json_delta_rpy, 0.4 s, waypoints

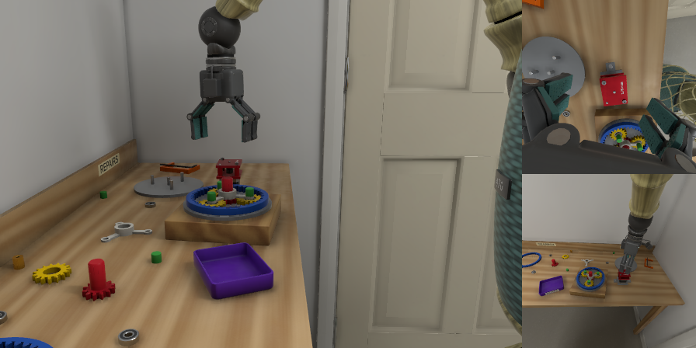R 682 -276 124, -2 2 -100, -97 22 3, 112. Camera 392 642 295, 21 -94 -25, -98 -22 0

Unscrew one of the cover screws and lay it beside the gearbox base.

{"arm": {"position": {"x": 0.3, "y": -31.2, "z": 3.5}, "rotation": {"roll": -1.4, "pitch": -1.2, "yaw": -5.4}}}
